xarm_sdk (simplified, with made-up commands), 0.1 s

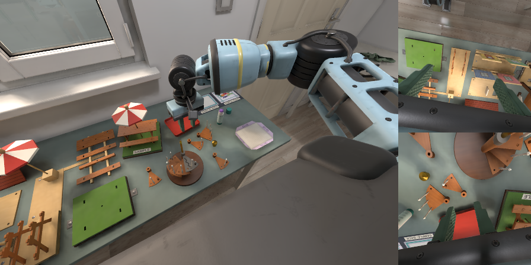R 520 -146 122, 1 0 -100, -10 99 0, 34. L 324 389 291, 1 0 -100, 0 100 0, 110. Base. Head -26 51. Camera 184 -33 520, 56 -27 -78, -43 -90 0
right.set_servo_cartesian([519.8, -145.5, 121.5, 179.8, 0.4, -174.0])
right.set_gripper_position(263)
left.set_servo_cartesian([323.8, 388.7, 291.2, 180.0, 0.3, -179.9])
left.set_gripper_position(850)
base.move(0.0, 0.0, 0.0)
head.move(-25.6, 51.4)

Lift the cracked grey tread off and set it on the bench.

right.set_servo_cartesian([505.4, -136.3, 166.5, 180.2, 0.1, -179.0])
left.set_servo_cartesian([323.6, 388.8, 290.3, 180.0, 0.2, -179.9])
base.move(-0.1, -0.1, 0.0)
